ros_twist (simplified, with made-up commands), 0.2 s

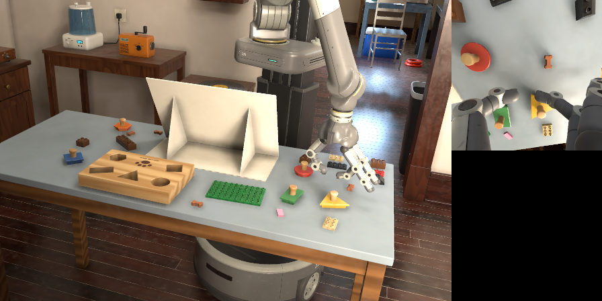R 349 452 55, 1 0 -100, -8 100 0, 27, tips 0 -26 158, 30 122 160, 0 24 160, -30 125 157. Camera 1523 977 677, -72 -57 -41, -64 77 5

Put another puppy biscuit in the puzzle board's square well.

twist: {linear: {x: -0.166, y: 0.122, z: -0.002}, angular: {x: 0.00, y: 0.04, z: 0.20}}
gripper: {position: 0.028}
thumb: {thumb_x: 0.000, thumb_y: 0.000, thumb_z: 0.000}
index: {index_x: 0.000, index_y: 0.000, index_z: 0.000}
middle: {middle_x: 0.000, middle_y: 0.000, middle_z: 0.000}
ring: {ring_x: 0.000, ring_y: 0.000, ring_z: 0.000}
